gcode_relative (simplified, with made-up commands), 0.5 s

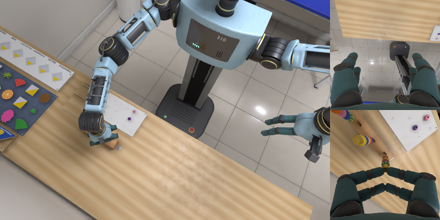R 610 -220 170, 0 0 -100, -73 68 0, 4, tips 19 -9 109, 19 11 109, -19 7 108, -19 -6 108. L 404 342 517, 0 0 -100, 0 -100 0, 112, tips 19 66 131, 19 -66 131, -19 -66 131, -19 66 131. Base. Camera 716 68 1078, -36 -12 -93, -47 88 6

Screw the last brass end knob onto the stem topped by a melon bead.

T1 G91 G1 X1.7 Y-18.6 Z0.1 A0.0 B0.2 C-58.5 S0.0
T1 M100 (thumb) 0.0 2.2 -1.4
T1 M100 (index) 0.0 -3.3 -3.3
T1 M100 (middle) 0.0 -2.5 -2.8
T1 M100 (ring) 0.0 3.5 -3.1
